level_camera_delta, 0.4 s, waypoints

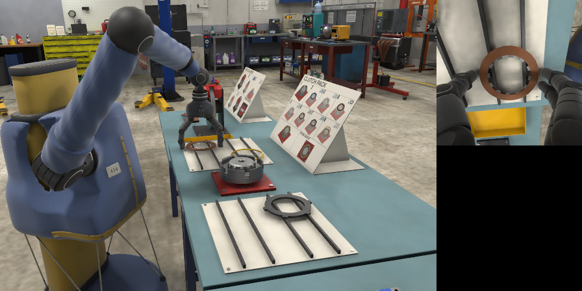R -81 475 1422, -2 100 -1, -100 -2 -4, 128, tips 0 -77 176, 15 74 178, -15 74 178. Base. Camera 1340, -1 32 95, 100 3 0

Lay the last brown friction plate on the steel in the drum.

R500503500500500501479t500506500i500493500m500492500 B500500500
